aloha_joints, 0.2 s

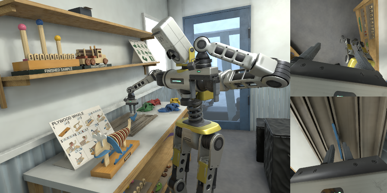R joints 83 120 -112 75 -78 64 -84, 74 -697 103, 1 0 -100, 57 -82 0, 26. L joints 162 84 -122 130 -58 115 -129, 248 328 390, 0 0 -100, 0 -100 0, 110. Torso joints 473. Base. Camera 845 876 553, -50 -85 -18, -85 52 -9
[2.829, 1.473, -2.137, 2.272, -1.012, 2.008, -2.249, 1.00, 1.457, 2.100, -1.961, 1.305, -1.366, 1.116, -1.466, 0.24, 0.473, 0.000, 0.000, 0.000]

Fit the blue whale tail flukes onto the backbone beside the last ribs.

[2.829, 1.473, -2.137, 2.272, -1.011, 2.009, -2.249, 1.00, 1.481, 2.075, -2.038, 1.281, -1.351, 1.069, -1.473, 0.24, 0.473, 0.000, 0.000, 0.000]
